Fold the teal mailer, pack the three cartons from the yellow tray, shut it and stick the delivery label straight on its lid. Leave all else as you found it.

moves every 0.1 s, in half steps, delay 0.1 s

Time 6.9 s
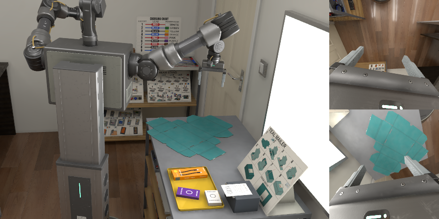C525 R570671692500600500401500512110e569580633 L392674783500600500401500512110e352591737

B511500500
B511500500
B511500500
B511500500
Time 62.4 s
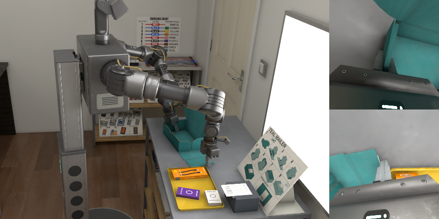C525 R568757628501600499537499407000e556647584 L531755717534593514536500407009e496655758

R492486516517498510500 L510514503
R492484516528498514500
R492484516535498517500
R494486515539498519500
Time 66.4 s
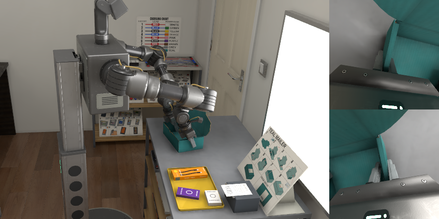C525 R552749667538591518537502407018e552656607 L531755717535593514537500407009e496655758

hold
hold
R502522499500498500497
R505540496
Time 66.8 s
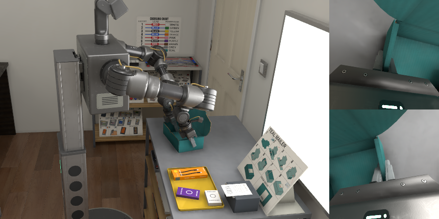C525 R553749666539591515537500407009e552655608 L532755717535593514537500407009e496655758

R504552495
R504558495500498500507
R501556494
R505538496
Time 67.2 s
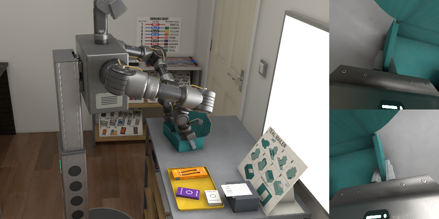C525 R552754666538591516537500407010e551659607 L531755717534593513537500407009e496655758

R508540497
R509542498
hold
hold
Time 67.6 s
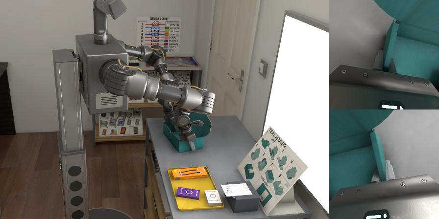C525 R552755666535593514537500407010e551659607 L531755717534593514537500407009e496655758

hold
R510528500504500489510 L510508503505500486510
R510516500504500489519 L510502503505500486519
R510504503 L510496503
R511486504504500489506 L510488503504500489520
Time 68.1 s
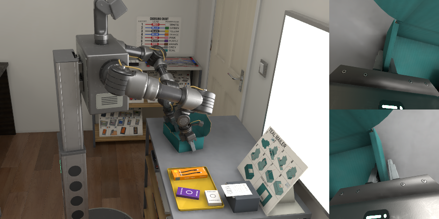C525 R552755666534593514537500407028e551659607 L531755717535593514537500407010e496655758

R508448504 L506470501
R504408502502500493508e515436506 L503450500
R500388490500500497500 L500436500
R497394472500500503511e520408483 L498434501
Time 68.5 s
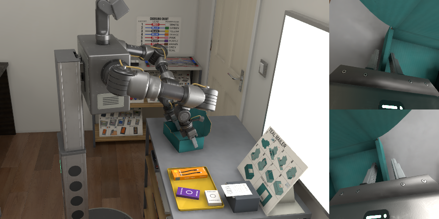C525 R553745666538591515537500407042e553653607 L533749717538591515537500407030e497651759

R497430435494500512500e521428447 L498436501
R496466404490500520509e518454414 L498440504500498500497
R493496383491502524500e512482389 L491446512497498500500
R488508380491506524507 L481450521495500496500
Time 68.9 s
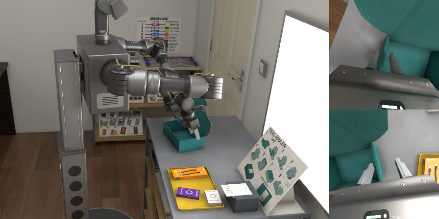C525 R552730655531594513538500407062e557638598 L532736718539591515538499407030e498642760

R480520383491510524500 L468464534492500496491
R477526388492514523507 L462474543489500496482
R477532388492516523500 L460482547486500495500
R478532389494514522504 L462484543486500495492
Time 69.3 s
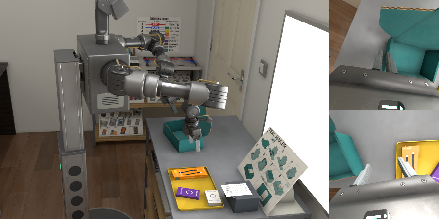C525 R549733631515599506532501405076e556639575 L527727724542590510538493408007e491636771

R481528404494512519500 L466486535489500496500
R484522425495510514500 L473488527492500496500
R489514448496508511500e487502462 L483492520493500498500
R493508470e493496480 L491496514
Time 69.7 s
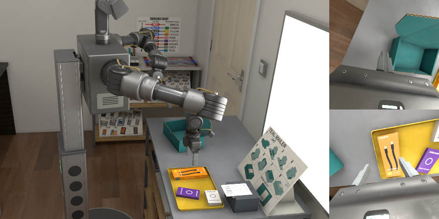C525 R545738611503600501523501403080e552642557 L520724731545589503537485408000e476636785

R498504487 L496500508497500500500
hold
hold
hold
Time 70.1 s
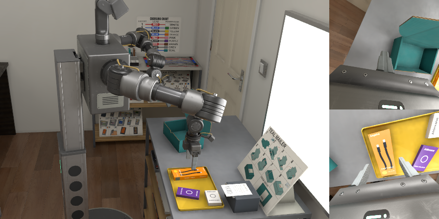C525 R544739607500600500521500402080e551641554 L519723733545589501537483409000e472636788

hold
hold
hold
L499500498
L496498498
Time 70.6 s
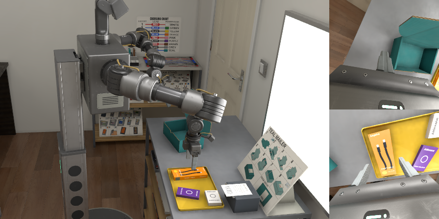C525 R544739607500600500521500402080e551641554 L519723733545589501537483409000e472636788

L494498499
hold
hold
R500506500 L500500500
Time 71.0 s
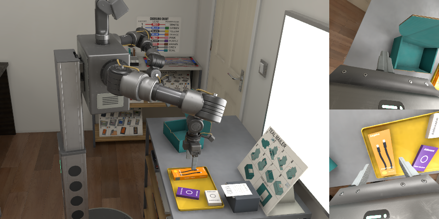C525 R544739607500600500521500402080e551641554 L518723733545589501537483409000e472636788

R499530498
R495556496
R495564496
R499556498500500500497
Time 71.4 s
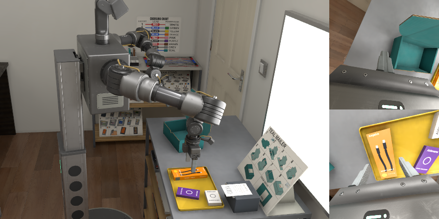C525 R543745607500600500521500402080e550645554 L518723733545589501537483409000e472636788

R500536500
R500518500
R498506501500500500497
hold
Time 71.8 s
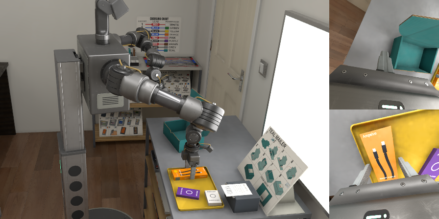C525 R543753607500600500521500402077e550651555 L518723733545589501537483409000e472636788

R500500500500500500497
hold
R500500500500500500497
hold
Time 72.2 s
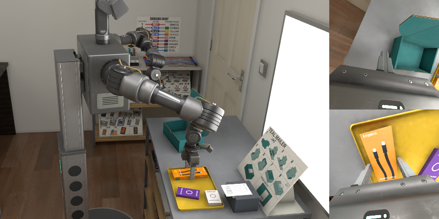C525 R543754607500600500521500402071e550651556 L518723733545589501537483409000e472636788

R500500500500500500497
hold
R500500500500500500497
hold
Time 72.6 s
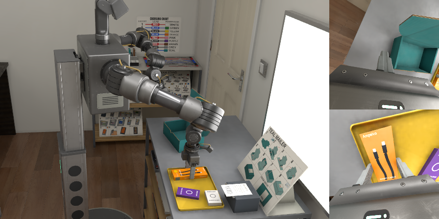C525 R543754607500600500521500402065e550651556 L518723733545589501537483409000e472636788

R498492504500502500497
R498454524500514500500
R498414551500530500500
R497400580500544500500e530440567
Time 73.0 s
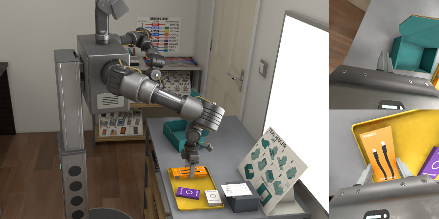C525 R543750608500600500518500402063e550649557 L518723733545589501537483409000e472636788

R494412599500554500500e530444595
R493438618498560501500e528444626
R492466628498562501500e518466636
R493486635500562500500e507488637
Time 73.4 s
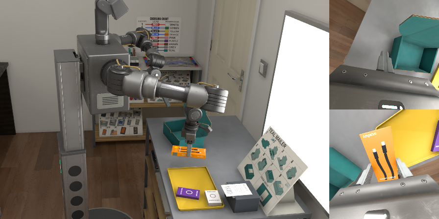C525 R542733627500600500482500402063e556638574 L518723733545589501537483409000e472636788

R494496636500562500500
R491500636500562500500e486498635
R491498636500562500500e476494632
R493498635502562499500e469500623
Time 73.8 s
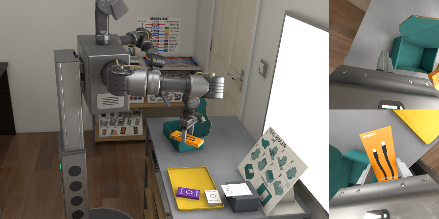C525 R541731652499600500446499416063e556637603 L518723733545589501537483409000e472636788

R492500633502560499500
R493500612502552499500
R495498591500542500500e461502581
R497500557500528500500e471492559
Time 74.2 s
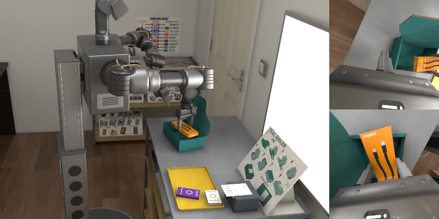C525 R539731682500600500414500449063e549638627 L518723733545589501537482409000e472636788

R497500537502516499500e481490534
R499500516502508499500e492494516
hold
hold
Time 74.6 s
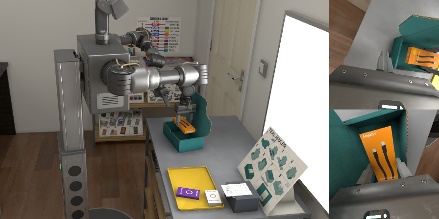C525 R539731691500600500407500462063e544637636 L518723733545589501537483409000e472636788

hold
hold
R502528499
R503560498
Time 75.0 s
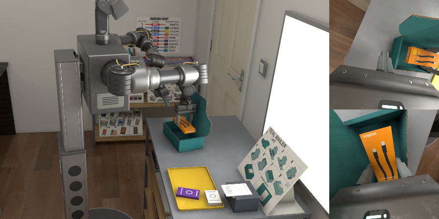C525 R539731691500600500407500463063e544637636 L518723733545589501537483409000e472636788

R503578498
R502574499
R500562500
R499550498
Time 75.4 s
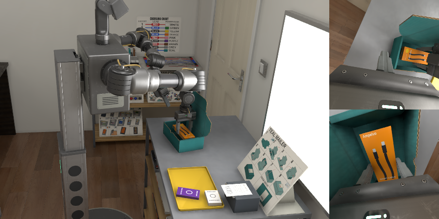C525 R540745690499600500407500462063e542646637 L518723733545589501537483409000e472636788

R500532500
R500520500500500500515
R500510500
hold
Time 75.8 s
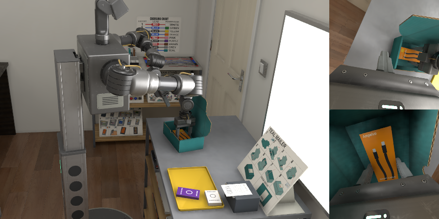C525 R540753690500600500407500463063e540652638 L518723733545589501537483409000e472636788

hold
hold
hold
R500448500
R502400496e527428483
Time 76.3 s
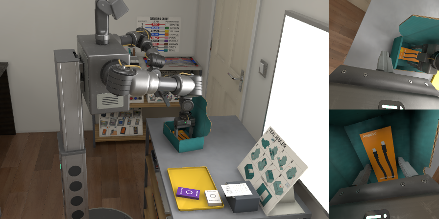C525 R540753690500600500407500462078e540652638 L518723733545589501537483409000e472636788

R514390472502494499500e539414459
R523416441500488500497
R537452408500480500500
R544482388498476501500
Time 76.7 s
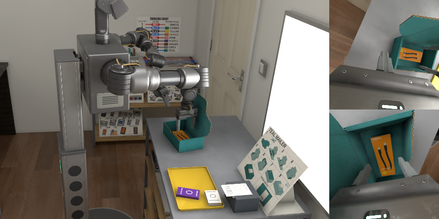C525 R542734685500600501409501459078e547638630 L518723733545589501537482409000e472636788

R550498379498474501497
R548500380498472501500e531480387
R536502377500470500500e527482388
R519504374500470500500e519482389
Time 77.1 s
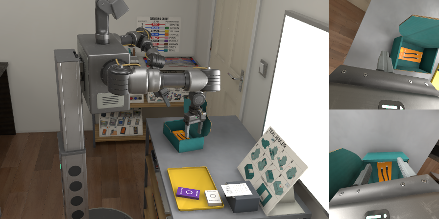C525 R551732662500600501418500443073e555634608 L518723733545589501537483409000e472636788

R499508374500470500500e510488386
R486508374500470500500
R478510372498470501500
R477510375498470501500
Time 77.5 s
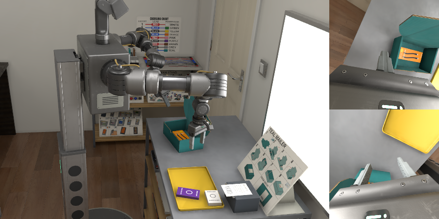C525 R552734636500600501432501426073e557631584 L518723733545589501537482409000e472636788

R476510373498468501500
R476510373500468500500
R476510373500470500500e456518371
R478510372500470500500
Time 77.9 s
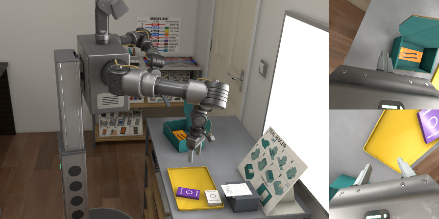C525 R547736610500600500450500413073e553632560 L518723733545589501537482409000e472636788

R478512372500468500500
R478510379500468500500e425514379
R479508394498474501500e427516398
R485506416498480501500e440508425
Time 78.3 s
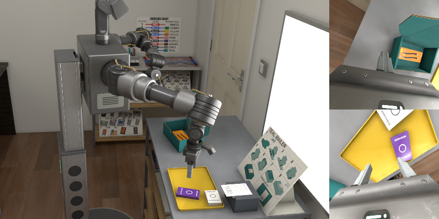C525 R543738584500600501471501404073e540635533 L518723733545589501537483409000e472636788

R491504444500486500500e457500452
R495504466499490498500
R496502485
hold
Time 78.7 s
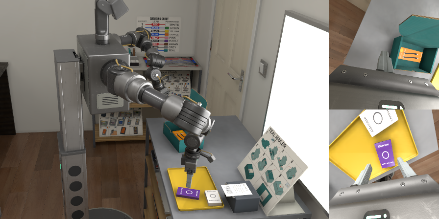C525 R540739571500600500482500402073e530636521 L518723733545589501537483409000e472636788

hold
R500500500
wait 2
R500536500
R500570500
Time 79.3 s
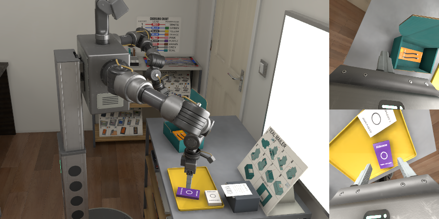C525 R540739570500600500482500402073e530636520 L518723733545589501537483409000e472636788

R500578500
R502558499500500500497
R502536499
R500518500
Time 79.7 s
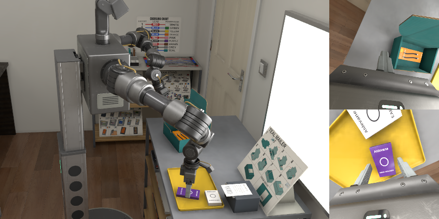C525 R540753570499600499482499402073e532643524 L518723733545589501537483409000e472636788

R498504501502500499497
hold
R500500500500500500497
hold
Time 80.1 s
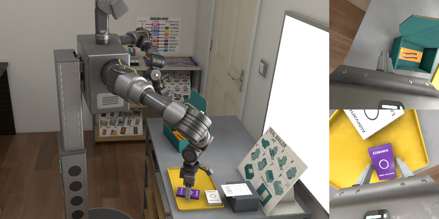C525 R540755570500600500482500402067e532644524 L518723733545589501537483409000e472636788

R500500500500500500497
hold
R500498500500500500497
R500500500
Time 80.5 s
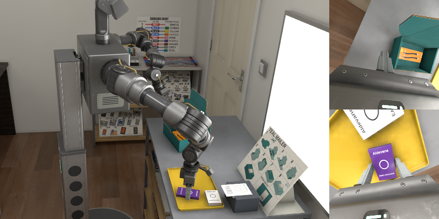C525 R540755570500600500482500402061e532644524 L518723733545589501537483409000e472636788

R500500500500500500497
hold
R500492503500502500497
R499458523500510500500
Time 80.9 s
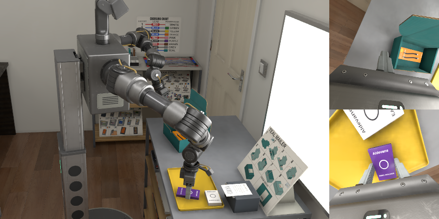C525 R540755570500600500482500402055e532644524 L518723733545589501537483409000e472636788

R499420546500518500500
R498406571500526500500
R498414588500532500500
R497438604498534501500
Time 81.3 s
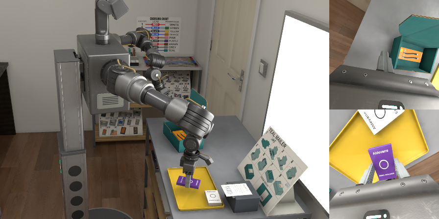C525 R540742578500600500471500404054e535639527 L518723733545589501537483409000e472636788

R496458615498532501500e572480611
R495480621498528501500e568492626
R497494624500526500500e558498632
R494500626500526500500
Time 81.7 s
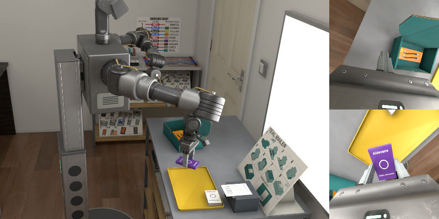C525 R539732601500600500451500413054e549636548 L518723733545589501537483409000e472636788

R494500626501526502500
R496500625501526502500
R496500625500524500500
R496498622502524499500e504502626
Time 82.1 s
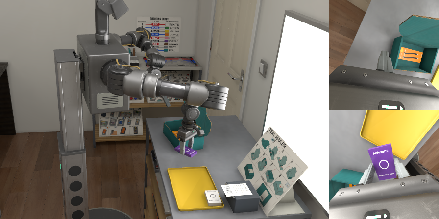C525 R539733627499600500435499424054e556637575 L518723733545589501537483409000e472636788

R496498625502524499500
R496498625502524499500
R496500625500524500500
R494500624500524500500
